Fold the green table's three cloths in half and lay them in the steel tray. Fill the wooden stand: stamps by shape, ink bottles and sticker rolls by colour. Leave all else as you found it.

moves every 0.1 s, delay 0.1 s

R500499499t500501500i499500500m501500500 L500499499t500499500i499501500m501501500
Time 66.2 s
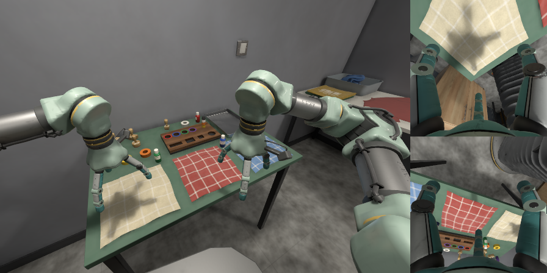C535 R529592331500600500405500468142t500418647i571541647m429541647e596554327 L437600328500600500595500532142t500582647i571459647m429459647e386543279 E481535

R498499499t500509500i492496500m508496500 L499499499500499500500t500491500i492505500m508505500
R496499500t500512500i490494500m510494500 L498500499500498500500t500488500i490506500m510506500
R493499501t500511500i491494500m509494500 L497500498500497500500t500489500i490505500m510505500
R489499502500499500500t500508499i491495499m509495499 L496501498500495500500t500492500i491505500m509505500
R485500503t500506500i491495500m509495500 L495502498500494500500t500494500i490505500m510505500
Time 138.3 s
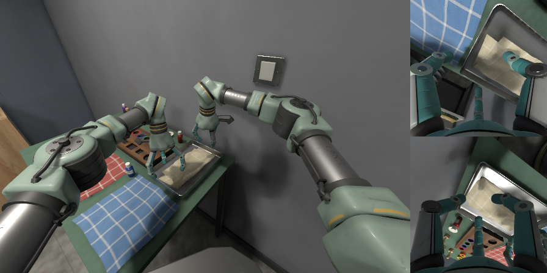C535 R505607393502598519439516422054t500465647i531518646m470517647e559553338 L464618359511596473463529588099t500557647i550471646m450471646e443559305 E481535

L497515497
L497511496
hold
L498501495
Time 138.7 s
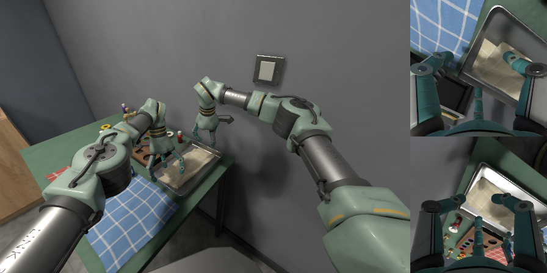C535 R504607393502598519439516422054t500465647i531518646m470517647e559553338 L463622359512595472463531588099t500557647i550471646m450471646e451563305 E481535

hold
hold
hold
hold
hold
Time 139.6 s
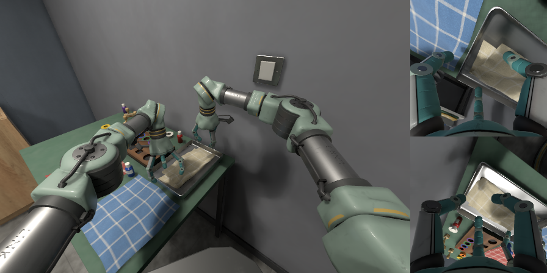C535 R504607393502598519439516422054t500465647i531518646m470517647e559552338 L463623359513596474464529589099t500557647i550471646m450471646e440562304 E481535

L498507493507499496500
L499507494507499496500
L500507495506499496500
L499505496505499496500
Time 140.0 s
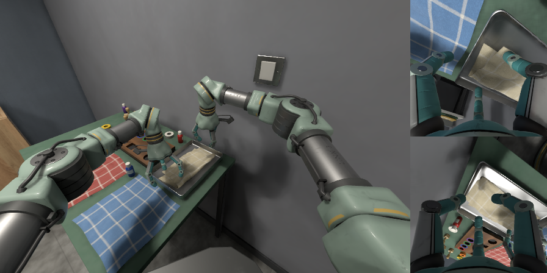C535 R505607393502598519439516422054t500465647i531518646m470517647e559552338 L463626358517597482464523590099t500557647i550471646m450471646e427565302 E481535

L499503497
L499501497502500499500
hold
hold
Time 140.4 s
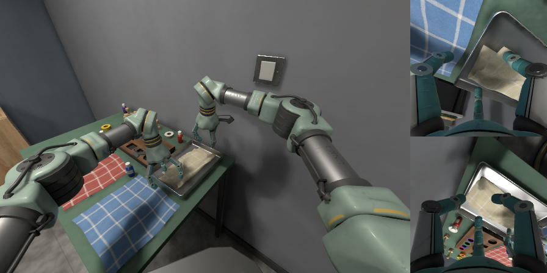C535 R505607393502598519439516422054t500465647i531518646m470517647e559553338 L463627358519597485464522591099t500557647i550471646m450471646e424566301 E481535

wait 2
L500499498
L500500499
L500501499
L500503499
L500503498
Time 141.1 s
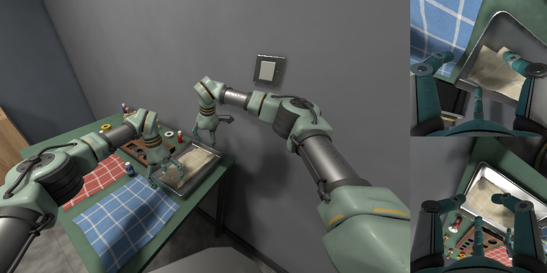C535 R505607393502598519439516422054t500465647i531518646m470517647e559553338 L463628358519597485464521591099t500557647i550471646m450471646e424566301 E481535

L500503498
L499502498
L499502499
Lt500501500
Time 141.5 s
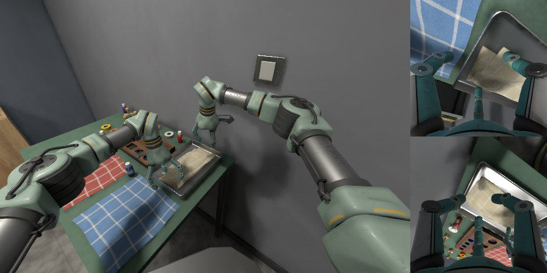C535 R504607393502598519439516422054t500465647i531518646m470517647e559553338 L463629358519597485464521591099t500557647i550471646m450471646e424567301 E481535

hold
hold
L499501497t500503500
L499500496
L498500495
